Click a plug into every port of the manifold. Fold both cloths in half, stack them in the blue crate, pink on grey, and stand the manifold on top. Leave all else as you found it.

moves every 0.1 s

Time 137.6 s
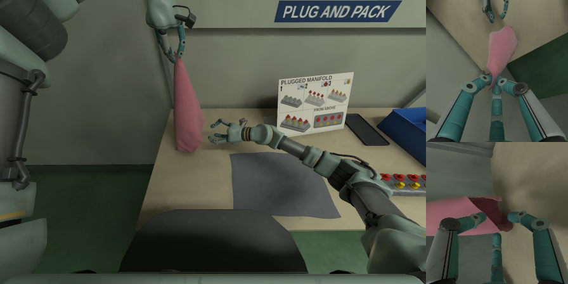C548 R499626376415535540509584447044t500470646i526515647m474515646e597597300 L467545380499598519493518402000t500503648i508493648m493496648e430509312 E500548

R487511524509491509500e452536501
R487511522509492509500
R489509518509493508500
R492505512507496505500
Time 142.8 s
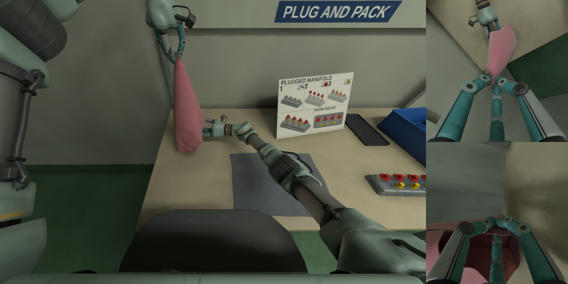C548 R479633392407519531504590456003t500490647i507503647m490506647e557604309 L467545380500598519493518402000t500503648i508493648m493496648e430509312 E500548

Rt500505500i494497499m506497499
Rt500506500m507496499
Rt500507499m506497498
Rt500508499m504498498
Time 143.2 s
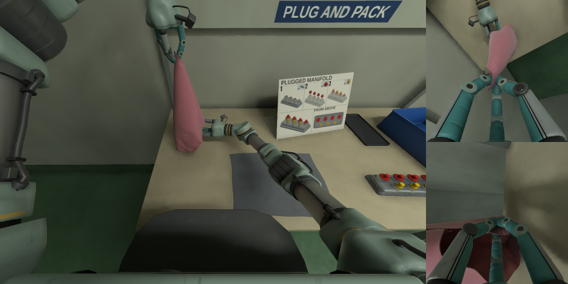C548 R479633392407519531504590456001t500493649i506503649m490505650e557604309 L467545380500598519493518402000t500503648i508493648m493496648e430509312 E500548

Rt500508496i488494494m512494494
Rt500512493i482490489m519489489
Rt500517489i477486484m525485484
R501497498t500517490
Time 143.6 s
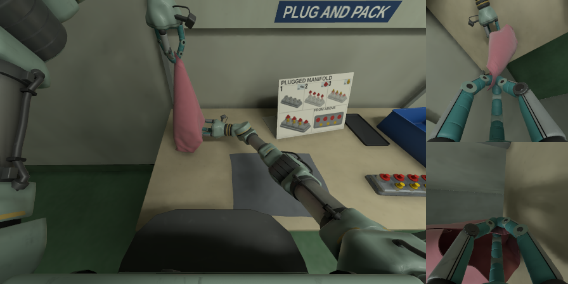C548 R479633392407519531504590456000t500494648i506503649m491505649e557604309 L467545380500598519493518402000t500503648i508493648m493496648e430509312 E500548

R503495496500500498500 L499498496500502500500
R505493493499499495500 L497498493500506500500
R508491488498498492500 L494497489500511501500
R510490486498498490500 L492497486499514501500
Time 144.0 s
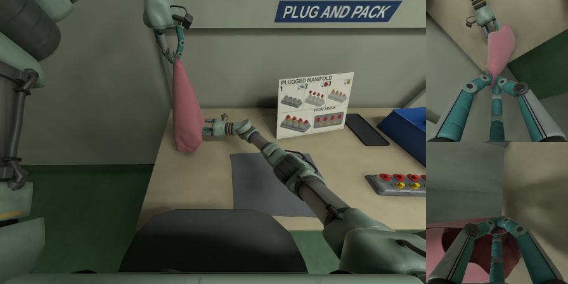C548 R480632390408525529509589455000t500494648i506503649m491505649e563603309 L465545378500598518487518403000t500503648i508493648m493496648e427509311 E500548

R512488484498498488500 L491497484499516501500
R513487482498497487500 L490498484498517501500
R516484480498497487500 L488498482499517502500
R518483477498497487500 L485499479498517502500
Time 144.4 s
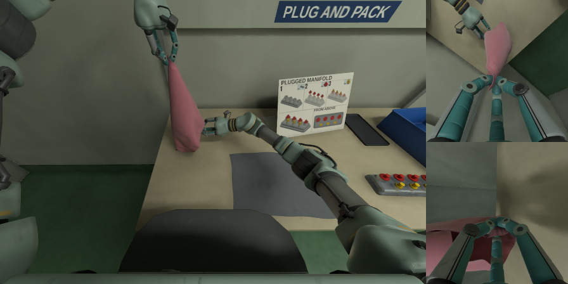C548 R485628385412540526525585454000t500494648i506503649m491505649e576597310 L462545373502599517466516407000t500503648i508493648m493496648e420508309 E500548

R521479474498497487500 L484499475499517502500
R522477472498497487500 L482499474498517502500
R524475471498497487500 L481500473499518501500
R524475470497497487500 L481502473498518501500
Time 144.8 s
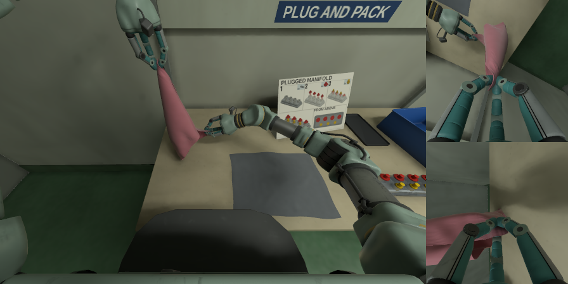C548 R494621375419555522540578453000t500494648i506503649m491505649e590585310 L455545364504599514445514417000t500503648i508493648m493496648e409508304 E500548

R524473470497497487500 L481503474498517502500
R522472470497497487500 L482504474498517502500
R522471470498497487500 L483506474498517502500
R522470470498497486500 L483507474499517501500
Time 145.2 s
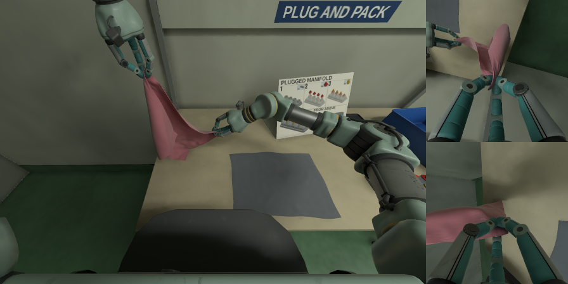C548 R503611364429568518554569452000t500494648i506503649m491505649e600571310 L448547355504599512428511432000t500503648i508493648m493496648e398509299 E500548

R521467470498497486500 L484508475499517502500
R520466470497497487500 L484509475499518502500
R518466469497497487500 L486511475498518502500
R518466470498497487500 L487511475498517501500
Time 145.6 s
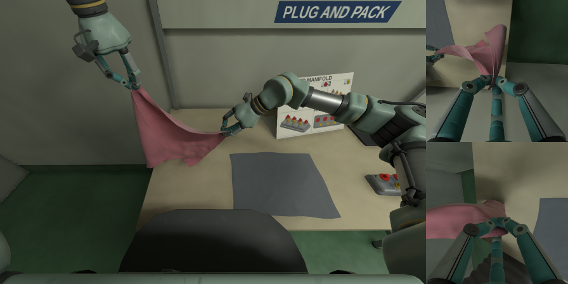C548 R511600353441580513567557452000t500494648i506503649m491505649e606556308 L442551346505599509414509450000t500503648i508493648m493496648e390511294 E500548

R516465470498497487500 L489511475498517501500
R515465470497497487500 L491511475499517502500
R512465469497497487500 L493511475499517502500
R511465469498497486500 L494512475498517502500
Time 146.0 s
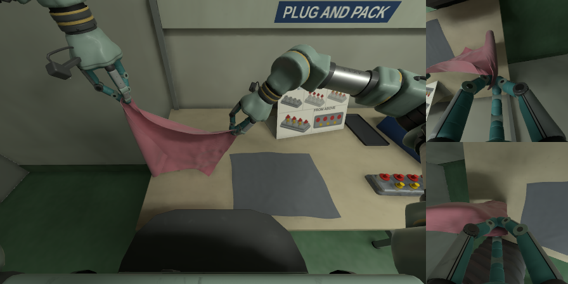C548 R517589343453588510576545453000t500494648i506503649m491505649e607542306 L439555338504600507406506468000t500503648i508493648m493496648e383514289 E500548

R509465469498497486500 L495511476498517502500
R508466470498497487500 L496511476498518502500
R507468472497497487500 L497510477499518501500
R506471474497497487500 L498509479499517501500
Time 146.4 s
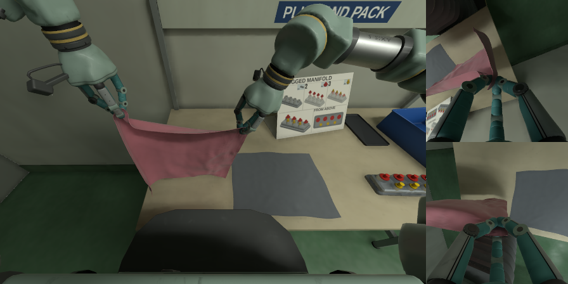C548 R521575331471596506585528456000t500494648i506503649m491505649e604528305 L437560328503600504400503493000t500503648i508493648m493496648e379516286 E500548

R504476478497497487500 L499507482498517502500
R503480482498497487500 L500505485498517502500
R503483485498498487500 L501504487498517502500
R502485486498498488500 L501504489499516501500
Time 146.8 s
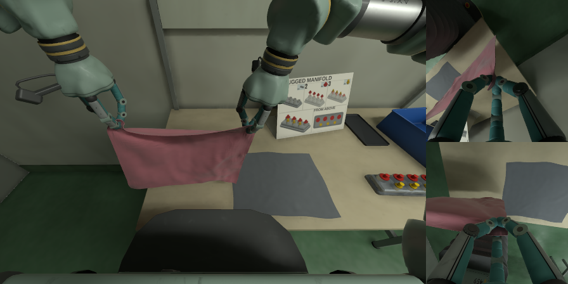C548 R523567324488599502590512458000t500494648i506503649m491505649e598516305 L436563322502600501401501515000t500503648i508493648m493496648e377517284 E500548

R502488488498498490500 L501503490499514501500
R501490491499498492500 L500502492499511501500
R501494494499499494500 L501500495500507501500
hold
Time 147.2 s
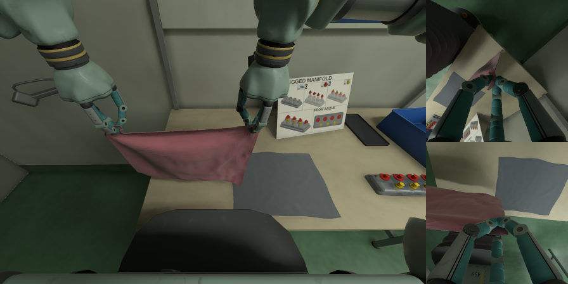C548 R523564320499600500592501460000t500494648i506503649m491505649e592510304 L436564320501600500405501530000t500503648i508493649m493496648e377518284 E500548

hold
hold
hold
hold
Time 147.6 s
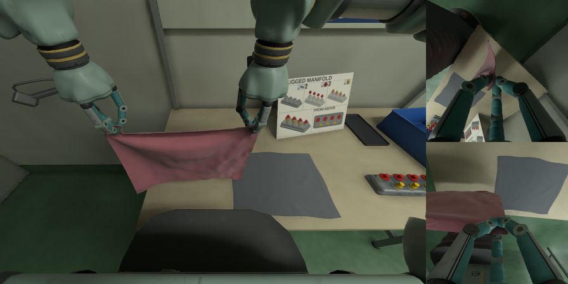C548 R523564320500600499592500460000t500494648i506503649m491505649e592509304 L436564320501600500405500531000t500503648i508493649m493496648e377518284 E500548

hold
hold
hold
hold
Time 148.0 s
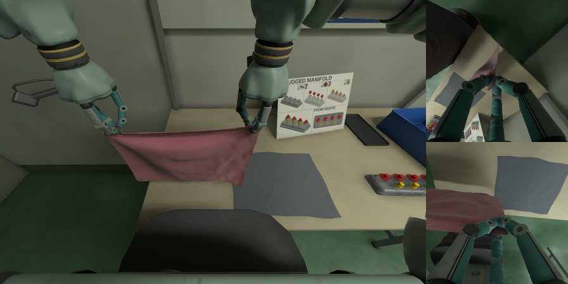C548 R523564320500600500592500460000t500494648i506503649m491505649e592509304 L436564320501600500405500531000t500503648i508493649m493496648e377518284 E500548

hold
hold
hold
hold
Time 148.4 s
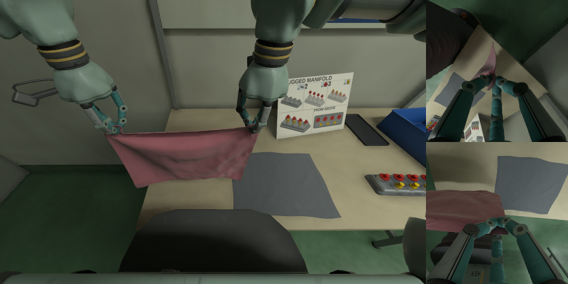C548 R523564320500600500592500460000t500494648i506503649m491505649e592509304 L436564320501600500405500531000t500503648i508493649m493496648e377518284 E500548

R501512499 L500512499
R501526500 L500525500
R501539504501499500500 L500537503499501501500
R501542509 L499540508
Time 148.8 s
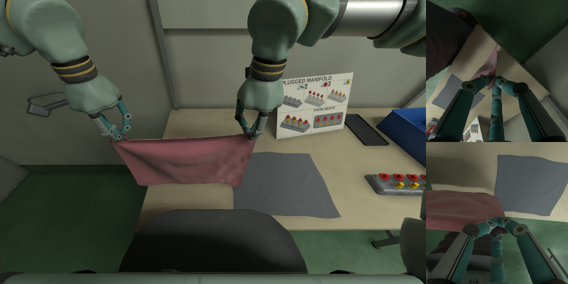C548 R523572321500600500592500460000t500494648i506503649m491505649e592514307 L436572320500600500405500531000t500503648i508493649m493496648e376522286 E500548

R501542516 L499541516
R501540524 L500540524
R500538530 L500537530
R501536533 L500536533
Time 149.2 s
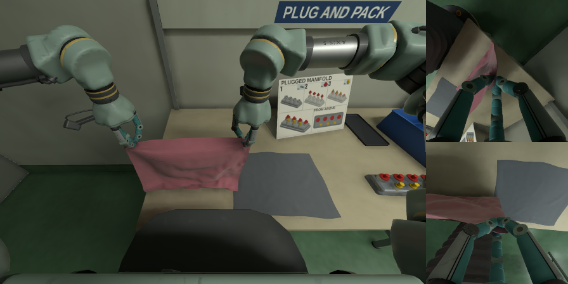C548 R523588330500600500592500460000t500494648i506503649m491505649e591524312 L436588329500600499405500531000t500503648i508493649m493496648e377530291 E500548

R501535535 L500535535
R501535535 L501534535501500500500
R500534535501500500500 L501533535
R501532535502500500500 L500533535502500500500e516516519
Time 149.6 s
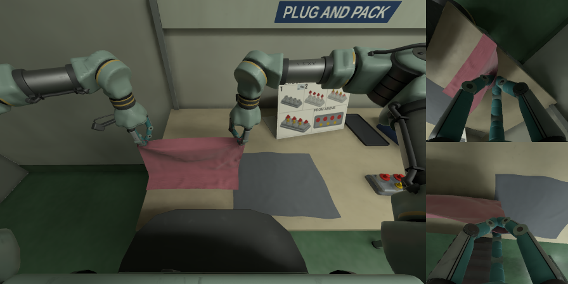C548 R523602343500600500592500460000t500494648i506503649m491505649e588533316 L436602342500600499405500531000t500503648i508493649m493496648e382537298 E500548

R500530535503500500500 L500531535503500500500
R501529534503500500500 L500529534503500500500
R500528534504500500500 L500527533504500500500
R501528534504500500500 L500527533504500500500
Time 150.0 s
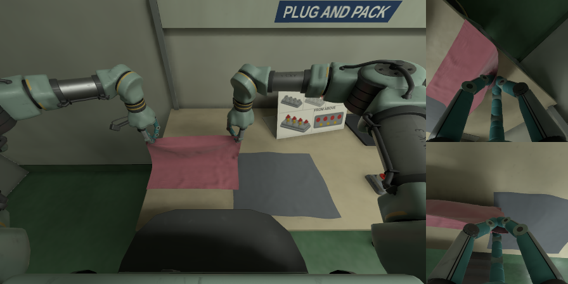C548 R523613357500600503592501460000t500494648i506503649m491505649e583540319 L436613355500600502405500531000t500503648i508493649m493496648e387543304 E500548

R501527534504500500500 L500527534505500500500
R501527534504500500500 L500527535505500500500
R500527534505500501500 L501527535505500500500
R500526533506500501500 L501526533505500500500
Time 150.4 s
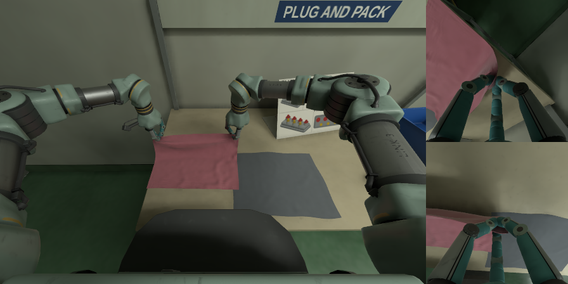C548 R523624370500600508592503460000t500494648i506503649m491505649e576549322 L436624369500600507405498531000t500503648i508493649m493496648e394550309 E500548

R501523530508500502500 L500523529507500500500
R501520526509500502500 L500520525508500500500
R501518522511500503500 L500517523510500500500
R501517521513500504500 L500516522511500499500
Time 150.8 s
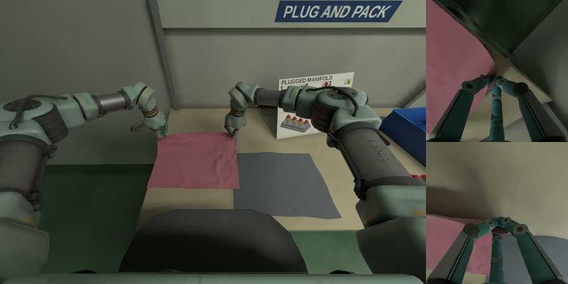C548 R523633381497598518592510461000t500494648i506503649m491505649e573556322 L435633380501599516405496531000t500503648i508493649m493496648e398557312 E500548

R501517521514500505500 L500517521512500499500
R501517521514500506500 L500517522512500499500
R501517522515500505500 L501517522512500498500
R501518522515500505500 L501517521512500498500
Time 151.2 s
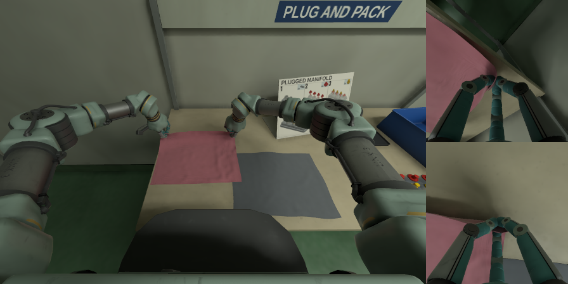C548 R523640391491593535591522464000t500494648i506503649m491505650e576564321 L435640390503595531405493530000t500503648i508493649m493496648e400564312 E500548

R501516519514499505500 L500516519511501499500
R501513516511499504500 L500513516510500499500
R501507509507500502500 L500507509
hold
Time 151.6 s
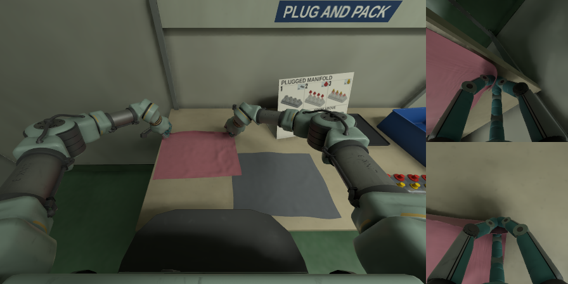C548 R523645398486587548590531469000t500495648i506503649m491505650e576571320 L435646396504591542405491529000t500503648i508493649m493496648e401570312 E500548

hold
hold
hold
hold
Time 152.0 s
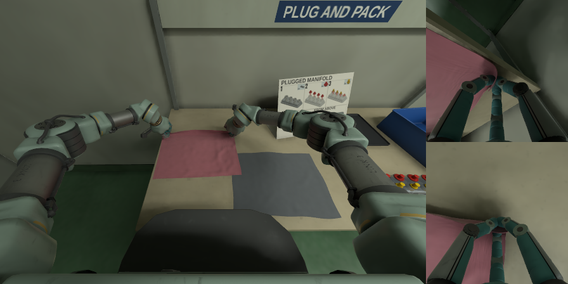C548 R523645398486586549589532468000t500495648i506503649m491505650e576571320 L435646397504591542405491529000t500503648i508493649m493496648e401570312 E500548

L501498499
R500499500 L502498499
hold
L502498499
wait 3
Rt500516491i478488485m523487485 Lt500484490i480514486
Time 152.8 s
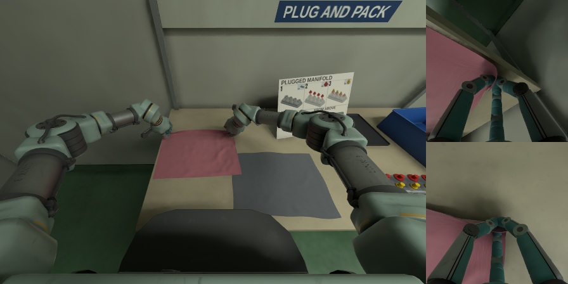C548 R522645398486586549589532468000t500495648i506503649m491505650e576571320 L436646397504591542405491529000t500503648i508493649m493496648e401570312 E500548

Rt500506494i488493490m513492490 Lt500494494i489508491m510506491
Rt500485500i507505497m495503496 Lt500513499i507498497m492496497
Rt500478499i522513498m482511497 Lt500523499i519491498m480488498
Rt500475500i524515499m479513498 Lt500528500i521489499m477487500
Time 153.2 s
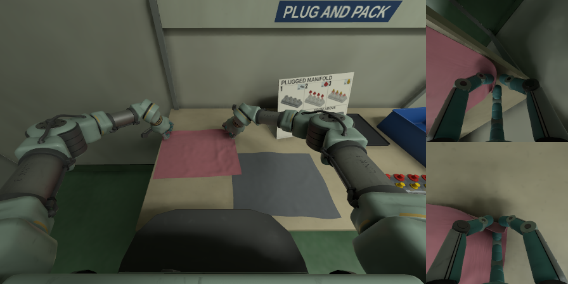C548 R522645398487586549589532468023t500479647i516509647m483510646e576571320 L436646397504591542405491529023t500519647i517490646m483490646e401570312 E500548

Rt500483499i519511500 Li517491501m483490501
Ri508505500 Li508495501
Rm492504502 L500499498t500502500i506496502
Rm493504502 Li506496502
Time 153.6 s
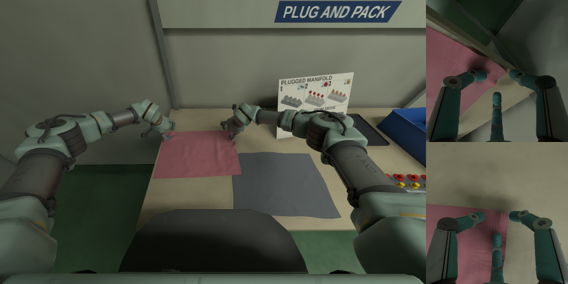C548 R522645399486586549589532469048t500467646i529516647m475515645e576571320 L436645397504591542405491529048t500533647i525485646m471483646e401570312 E500548

Rm492504502 Li507496502
Rm492505503
Li508496502
R501500499m491505503 L501499500m501500500
R501498509m491506503 L501496510i508496502
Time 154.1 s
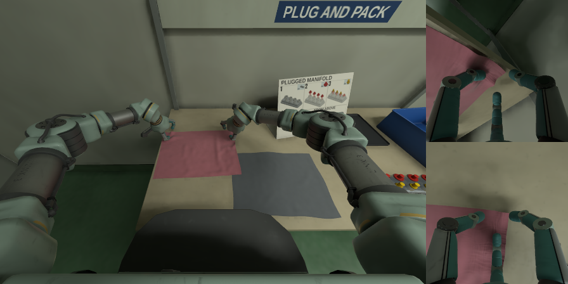C548 R523644399486586549589532469049t500467646i529517647m473515646e576571320 L436645398504591542405491529049t500533647i527484646m471483646e402570312 E500548

R500493517m491506503 L500492518i508496502
R498482509500499501500 L498480514501501501500
R493471492500498501500 L495468502500503501500
R481466474499496501500m502499500 L491463493500506503500i497502499
